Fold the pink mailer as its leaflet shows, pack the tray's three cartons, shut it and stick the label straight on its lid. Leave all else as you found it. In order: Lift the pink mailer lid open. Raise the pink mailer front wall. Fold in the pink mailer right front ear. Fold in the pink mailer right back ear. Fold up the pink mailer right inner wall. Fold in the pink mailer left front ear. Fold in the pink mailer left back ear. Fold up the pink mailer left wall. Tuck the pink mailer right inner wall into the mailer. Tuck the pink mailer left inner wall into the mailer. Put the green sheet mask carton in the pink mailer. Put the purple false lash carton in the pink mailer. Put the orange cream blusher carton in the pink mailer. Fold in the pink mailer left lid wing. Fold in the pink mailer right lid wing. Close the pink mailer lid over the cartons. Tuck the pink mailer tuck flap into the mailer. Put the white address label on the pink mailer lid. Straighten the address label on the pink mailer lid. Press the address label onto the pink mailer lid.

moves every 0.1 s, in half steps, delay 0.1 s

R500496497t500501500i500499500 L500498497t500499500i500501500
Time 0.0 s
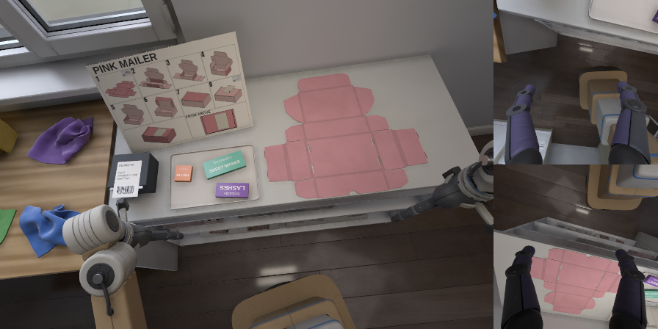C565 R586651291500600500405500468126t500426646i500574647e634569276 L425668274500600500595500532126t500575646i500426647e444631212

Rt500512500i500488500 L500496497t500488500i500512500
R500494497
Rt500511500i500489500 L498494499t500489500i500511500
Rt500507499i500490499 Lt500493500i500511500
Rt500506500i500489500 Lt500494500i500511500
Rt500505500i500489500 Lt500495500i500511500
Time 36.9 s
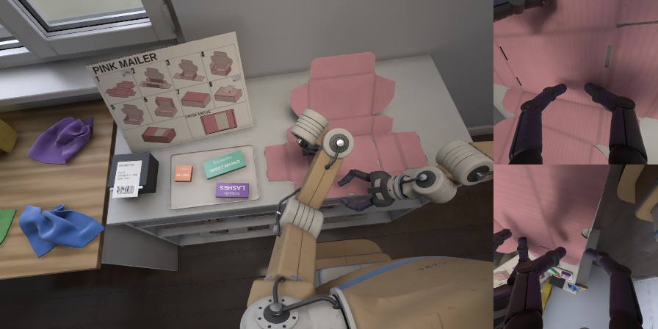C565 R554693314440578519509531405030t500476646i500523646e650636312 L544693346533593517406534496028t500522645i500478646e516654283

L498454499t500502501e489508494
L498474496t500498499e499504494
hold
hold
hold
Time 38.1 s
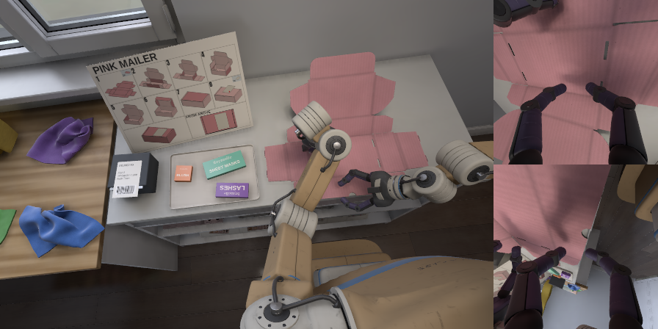C565 R554693314440578519509531405030t500476646i500523646e650636312 L542687347530594517405531495030t500524646i500478646e512655283

L480484518504496524500e495492509
L478482521507494526500e494492508
L477478525511494527500e491492508
L479472529516494528500e491492511
L483468533521494531500e490492512
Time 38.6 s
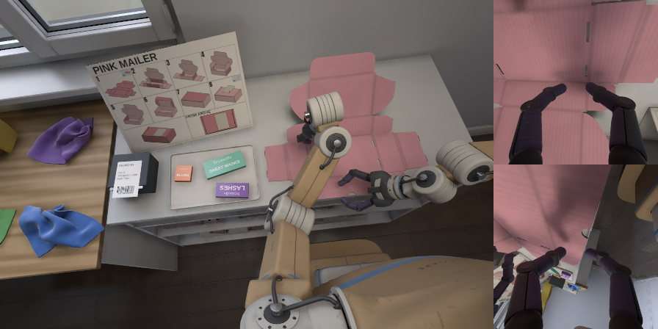C565 R554693314440578520509531405030t500476646i500523646e650635312 L536683353507597522401509492030t500524646i500477646e510653285

L489468532524494530500e488490511
L495468532527496527500e488490511
L501468530531498523500e488490511
L505470525532500518500e485490511
L509472520530504514500e484488510
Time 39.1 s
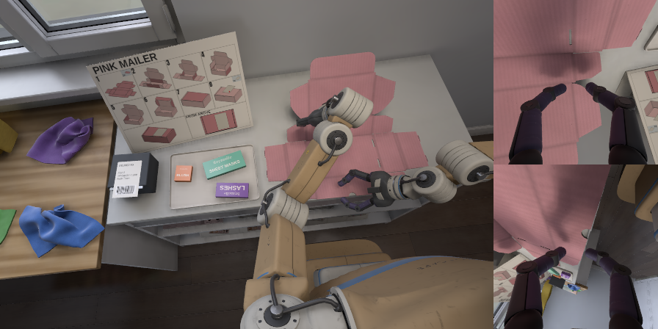C565 R554693314440578519509531405030t500476646i500523646e650636312 L534675363480588543402484487030t500524646i500477646e507651288

L511478515530506511500e485488511
L511484509525508508500e487488510
L510490503522510505500e487490510
L508494499519510502500e488490508
L504498495514508501500e490490510
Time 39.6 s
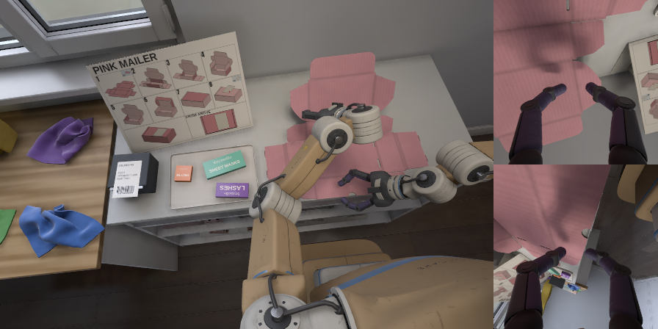C565 R554693314440578519510531405030t500476646i500523646e650636312 L537669367475570567403478488030t500524646i500477646e502647291

L502500494509508502500
L501500493507508501500e494490508
L498500493506506499500
L497500495503504500500e496490507
L497500495
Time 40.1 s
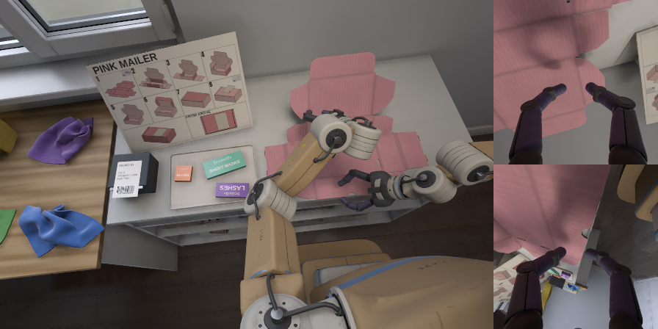C565 R554693314440578519510531405030t500476646i500523646e650636312 L537670367479564574403478492030t500524646i500477646e500646292

hold
L500498497
hold
hold
hold
L503496497500502500500
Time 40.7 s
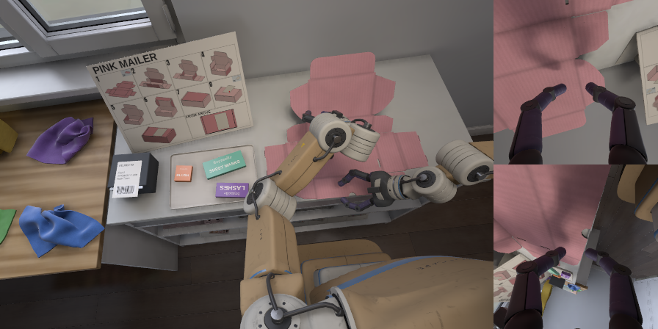C565 R554693314440578519509531405030t500476646i500523646e650636312 L537670366480564574403478493030t500524646i500477646e500646292

L511498499500504497500
L524498502500508490500
L537500502500512484500
L548504501497518479500e480462525
L555510496492520475500e476452529
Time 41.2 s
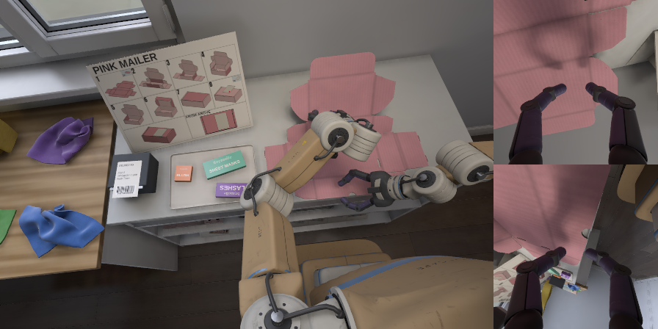C565 R554693314440578519509531405030t500476646i500523646e650636312 L544671367491565575401486500030t500524646i500477646e498643294

L553518489486522473500e470446527
L548524480479522469500e466440526
L534530471470520470500e463436524
L515534463465514474500e464434519
L496534458459510477500e463432516
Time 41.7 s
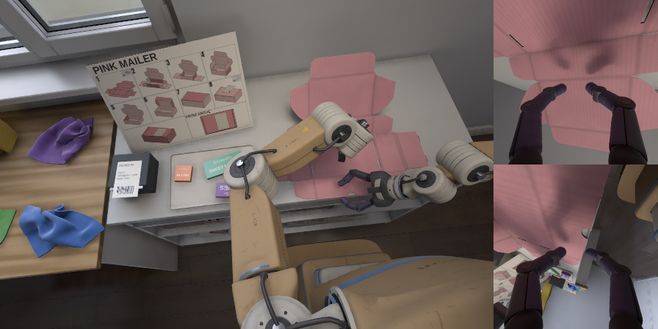C565 R554693314440578520509531405030t500476646i500523646e650636312 L557679363520576562402512517030t500524646i500477646e491629301

L480530455456504482500e469434513
L466524454455500486500e468436507
L459516456458496488500e473444504
L456510459459494490500e476452501
L460504464467492493500e480462499
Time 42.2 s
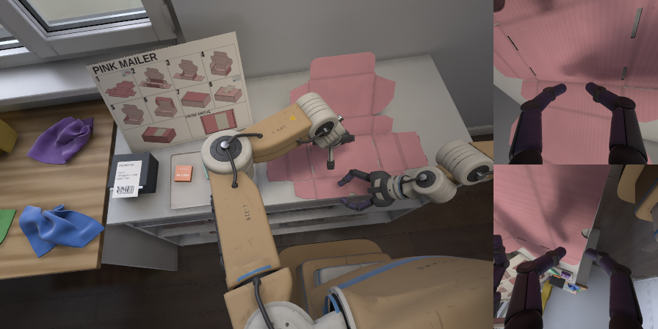C565 R554693314440578519510531405030t500476646i500523646e650636312 L550687350532590530405532508030t500524646i500477646e482613303

L469498472474494497500e490472500
L481498482483496499500e499480502
L491496492
L498498496497500500500
hold
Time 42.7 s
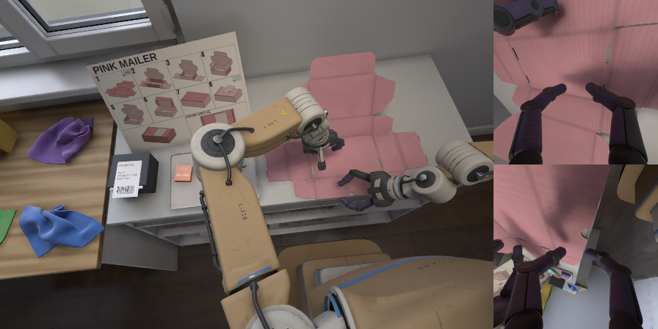C565 R554693314440578519510531405030t500476646i500523646e650636312 L544687345534593517406535498030t500524646i500477646e478606303

L500498497
hold
L500504497
L501514498
L501520498
L501520498
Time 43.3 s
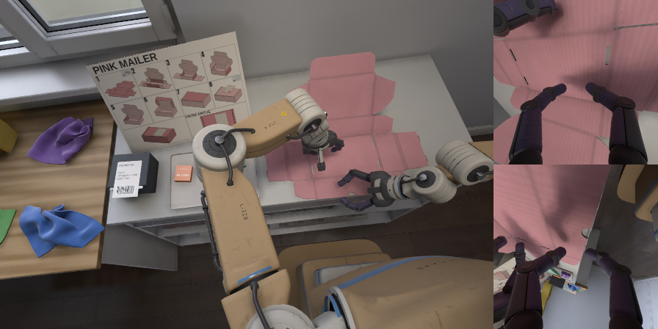C565 R554693314440578519510531405030t500476646i500523646e650636312 L544690345534593516406534498030t500524646i500477646e479607303

L503514497
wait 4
L501498498
hold
L501498498
hold
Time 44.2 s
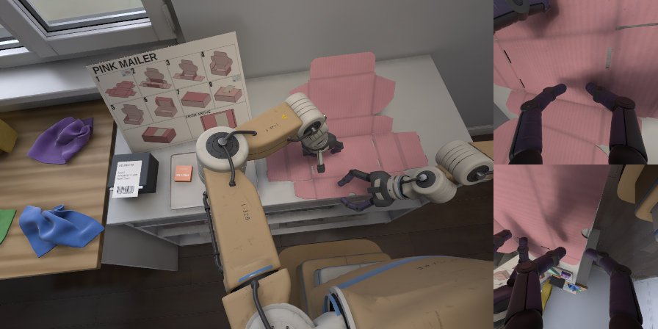C565 R554693314440578519510531405030t500476646i500523646e650636312 L544693345534593516406535498030t500524646i500477646e479609303

hold
L500498497
L500504497
L500510497
L501514498
L504516498
L505518497t500504502
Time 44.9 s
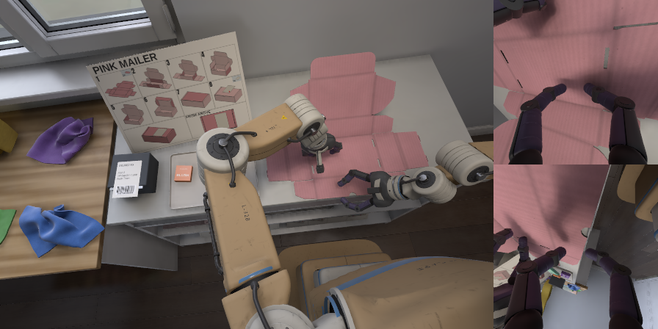C565 R554693314440578520510531405030t500476646i500523646e650636312 L544694346533593517406534498026t500520644i500477646e480610303

L505520497t500505503
Lt500507504
Lt500509505
Lt500511505
Lt500512506
Lt500514506
R500500497 L508522496t500515506
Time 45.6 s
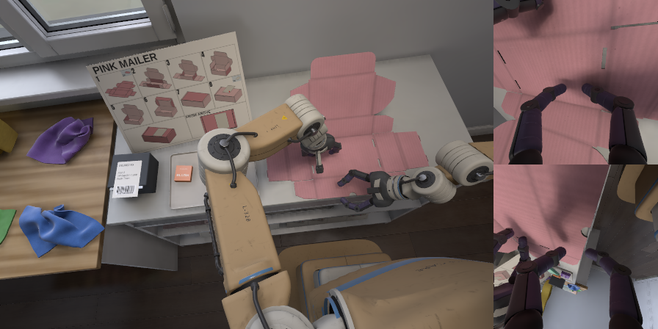C565 R554693314440578519510531405030t500476646i500523646e650636312 L543694346533593517406533498024t500518643i500477646e480610303

R497504497 Lt500516506
R499504504500504500500 Lt500517506
R501500511500506500500 Lt500518506
R501498514500504500500 Lt500519506
R500496516 Lt500520506
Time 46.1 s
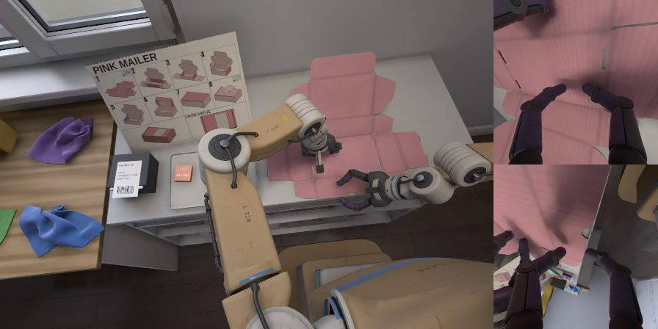C565 R553694315441578521507531405030t500476646i500523646e650636312 L543694346532593517406533498025t500519644i500477646e480610303

R501496514 Lt500521506
R501498514 Lt500521506
R501498511i500495500 L505524497
R502496510i500493500 L505524497t500521505
R502494510i500491499 Lt500521505
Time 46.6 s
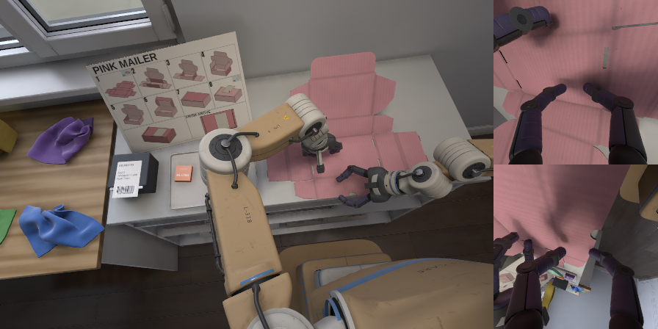C565 R553694317441578520507530405036t500476646i500529647e650635312 L544693346532593517406533498026t500520645i500477646e480610304

R501492511i500489499 Lt500521505
R500486513i500486498
R500480516i500484497 L504524495t500521505
R499476517i500481496
R498474522i500478494
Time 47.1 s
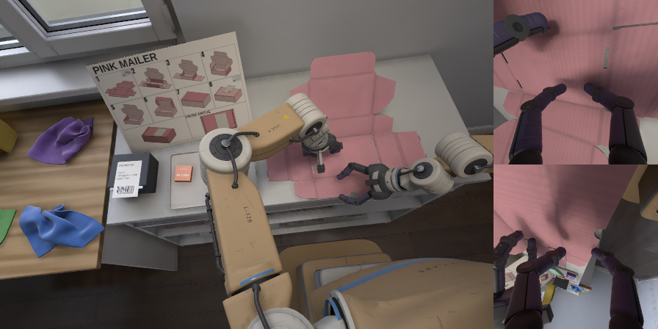C565 R554691319441578520508530405041t500476646i500534649e649633314 L544693346532593517406533498027t500521645i500477646e481610304

R498472522i500475493
R498470519i500472492 Lt500520504
R497470516i500469491
R497474516i500467490
R497478516i500467490
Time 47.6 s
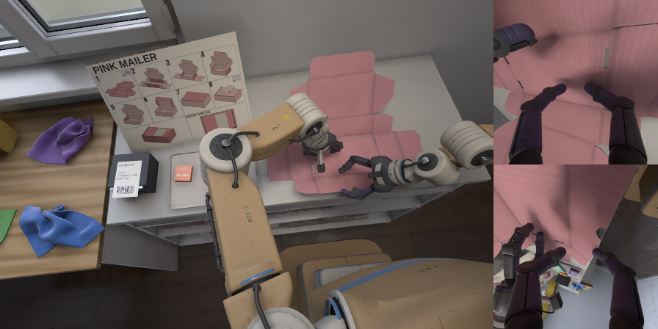C565 R554685321441578519508530405041t500476646i500534648e649629315 L544693346533593517406533499028t500522646i500477646e481610304

R497480516i500469490
R498484519i500475491
R500490518i500483493
R501492511i500490496
R502494504i500495498 Lt500520504
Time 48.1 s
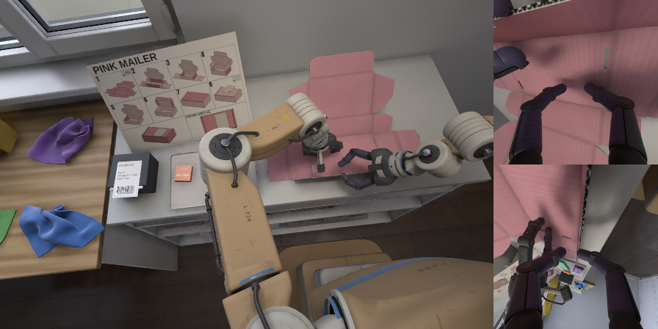C565 R553681325441578521507530405015t500476646i500508642e648626317 L544693346533593517406534499027t500521645i500477646e480610304

Ri500499500
Ri500502500
R503492497t500497500i500507502 Lt500519504
R509478486i500509502
R518470476t500495500i500510502
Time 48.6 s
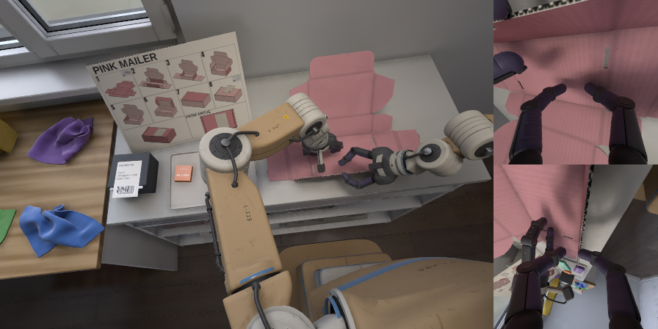C565 R553680325441578521507531405021t500476646i500513644e648626317 L544693346533593517406533499028t500522645i500477646e480610304

R529486462t500497500i500511502
R538508454i500510502
R545530454
R549542468
R554546482 Lt500518504
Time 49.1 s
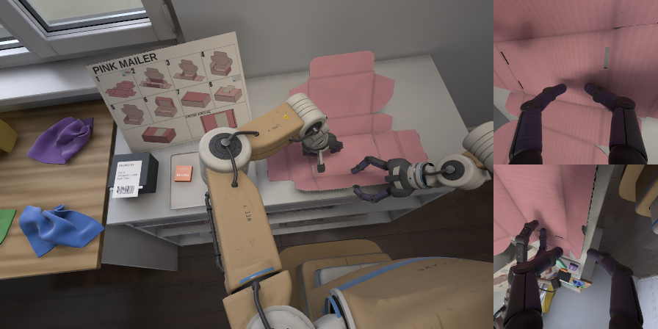C565 R561680315441578522507531405038t500471646i500526646e655627315 L544693346533593517406534499028t500522645i500477646e480610304

R554542498
R552536512
R551528523
R545514537 Lt500518505
R537500543
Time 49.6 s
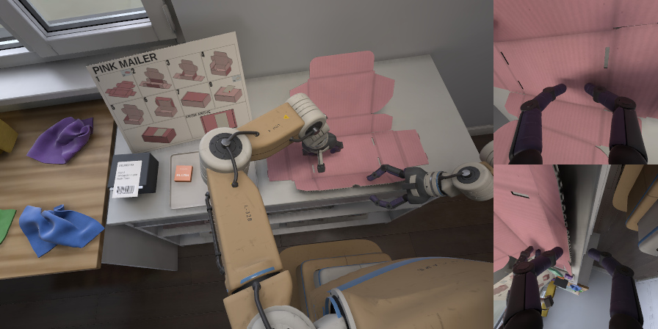C565 R577691317441578521507531405039t500471646i500527646e674633305 L544693346533593517406533499028t500522644i500477646e480610304

R529486537 L499526492
R521474531e517468504
R511468530497500500500 Lt500518505
R503470534494500501500
R498476540488500498500
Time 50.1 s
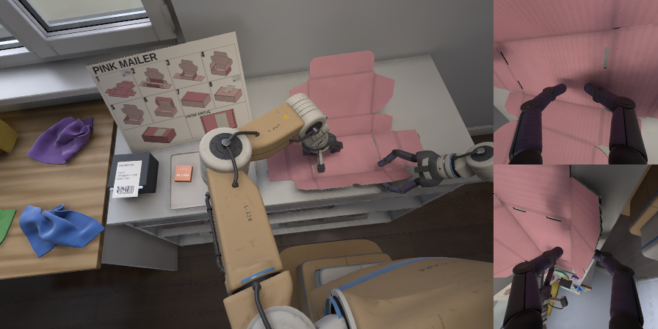C565 R583687326441578521507530405041t500471646i500529647e678627305 L544693346533593517406533499027t500521644i500477646e480610303

R497482544484500497500
R496490549481500498500i500495499
R496498549480502499500i500493499 L502524491
R495508550481502498500i500491499
R496514546486500499500i500489498
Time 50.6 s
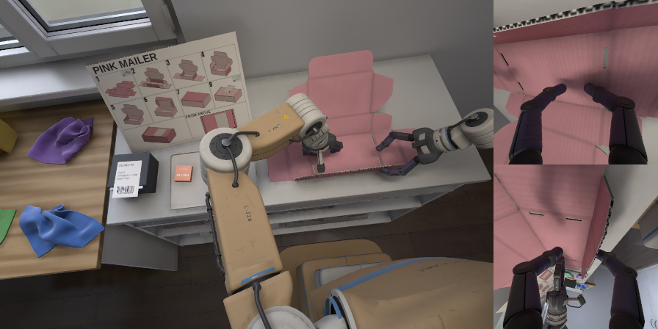C565 R582684337441581508507515401047t500471646i500535647e673622311 L544693346533593517406533499027t500521644i500477646e481610304

R498512524i500488498
Ri500488498
R500500500501502498500 Lt500519506
Ri500490499
hold
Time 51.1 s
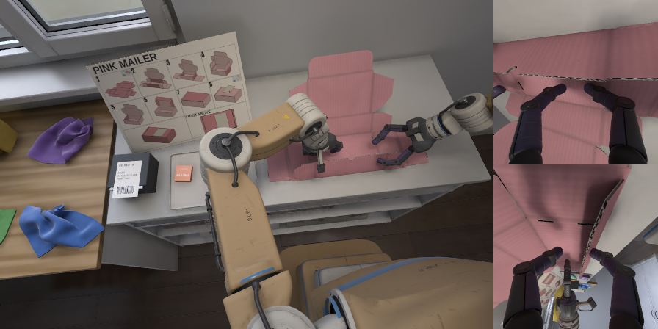C565 R582686343442581503507508401041t500471646i500529646e668621313 L544693346533593517406533499027t500521644i500477646e481610304

R503496497506498499500i500490499
R510486482513496500500
R514482465517494501500 Lt500520505
R512494448512496502500
R514510442i500495498
